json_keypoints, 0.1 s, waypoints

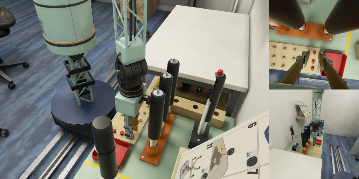R 52 -681 60, 0 0 -100, -78 -62 0, 41. Base. Camera -213 -1197 799, 36 67 -65, 88 -48 0
{"arm": {"points": [51.9, -681.8, 179.7, 75.6, -662.4, 59.7, 28.0, -700.4, 59.6]}, "base": [0.0, 0.0, 0.000]}

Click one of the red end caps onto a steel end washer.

{"arm": {"points": [51.6, -681.5, 177.2, 70.9, -666.2, 57.2, 32.6, -696.5, 57.2]}, "base": [-0.4, -0.3, 0.000]}
